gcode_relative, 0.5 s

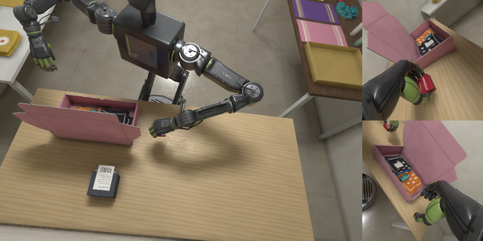R 298 -391 251, 0 -1 -100, 71 70 0, 50, tips 15 14 124, 21 79 125, 4 79 125, -12 80 122, -28 82 109. L 323 219 123, 3 -6 -100, -42 91 -7, 45, tips 15 -15 124, 21 -75 126, 4 -74 126, -12 -74 122, -27 -70 109. Base. Camera 669 399 1082, -42 -10 -90, -43 90 10

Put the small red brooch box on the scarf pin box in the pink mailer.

T1 G91 G1 X0.8 Y-0.5 Z-0.4 A0.0 B0.0 C0.0 S49.4
T2 G91 G1 X8.2 Y-111.2 Z1.0 A0.2 B0.0 C-0.2 S30.5
